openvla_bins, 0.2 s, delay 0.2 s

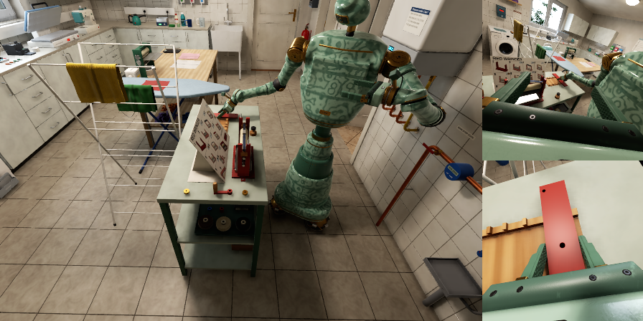R -159 -336 1666, -70 53 48, 4 -65 76, 56. L 428 -282 886, -75 -38 54, 65 -54 53, 110. Base. Camera 834, 2 -77 -64

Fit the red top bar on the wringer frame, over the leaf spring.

136 106 96 129 124 118 106 128 128 128 128 128 128 255 128 128 128
